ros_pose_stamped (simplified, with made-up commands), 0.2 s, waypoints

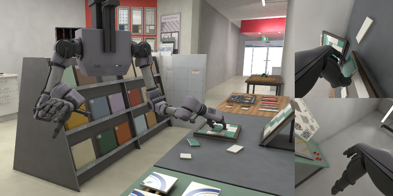R 546 -352 224, 57 -55 -61, 69 -8 72, 96, tips 15 -12 123, 26 105 124, 5 106 125, -16 106 122, -40 102 103. L 435 510 73, -23 62 -75, -84 -52 -18, 28, tips 14 -14 124, 23 -72 126, 5 -43 66, -12 -41 58, -27 -39 53. Base. Camera 1375 -436 467, -87 46 -18, 47 88 1
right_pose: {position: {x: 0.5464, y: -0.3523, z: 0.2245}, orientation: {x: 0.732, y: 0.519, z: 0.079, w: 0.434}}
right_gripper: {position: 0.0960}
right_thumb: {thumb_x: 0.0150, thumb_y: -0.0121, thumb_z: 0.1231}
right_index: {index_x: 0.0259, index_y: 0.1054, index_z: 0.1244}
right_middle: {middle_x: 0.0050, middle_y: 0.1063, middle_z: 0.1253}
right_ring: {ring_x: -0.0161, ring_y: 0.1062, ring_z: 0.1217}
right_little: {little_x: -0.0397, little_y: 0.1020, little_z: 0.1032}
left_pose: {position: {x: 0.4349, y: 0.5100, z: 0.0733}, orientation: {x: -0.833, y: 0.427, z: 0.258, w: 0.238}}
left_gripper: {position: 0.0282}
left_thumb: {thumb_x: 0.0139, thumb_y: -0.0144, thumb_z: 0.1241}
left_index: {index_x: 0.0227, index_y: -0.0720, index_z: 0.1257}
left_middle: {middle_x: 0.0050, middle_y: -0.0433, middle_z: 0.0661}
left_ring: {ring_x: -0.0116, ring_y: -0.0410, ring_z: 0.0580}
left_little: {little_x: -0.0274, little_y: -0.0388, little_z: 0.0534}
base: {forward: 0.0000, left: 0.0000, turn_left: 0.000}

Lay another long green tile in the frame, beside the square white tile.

right_pose: {position: {x: 0.5463, y: -0.3523, z: 0.2245}, orientation: {x: 0.732, y: 0.518, z: 0.078, w: 0.435}}
left_pose: {position: {x: 0.4002, y: 0.5576, z: 0.0745}, orientation: {x: -0.852, y: 0.383, z: 0.260, w: 0.246}}
left_gripper: {position: 0.0134}
left_thumb: {thumb_x: 0.0159, thumb_y: -0.0285, thumb_z: 0.1223}
left_index: {index_x: 0.0218, index_y: -0.0576, index_z: 0.1227}
left_middle: {middle_x: 0.0050, middle_y: -0.0433, middle_z: 0.0642}
left_ring: {ring_x: -0.0114, ring_y: -0.0411, ring_z: 0.0575}
left_little: {little_x: -0.0273, little_y: -0.0392, little_z: 0.0521}
